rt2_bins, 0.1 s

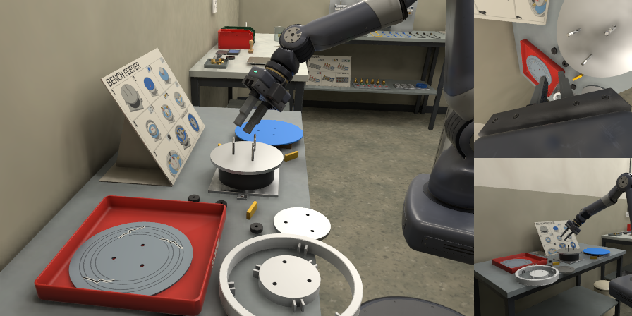R 549 228 171, 33 58 -75, -40 -63 -66, 24. Camera 216 1001 479, 37 -83 -42, -91 -42 1

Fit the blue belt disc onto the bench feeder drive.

0 126 107 129 131 130 126 200
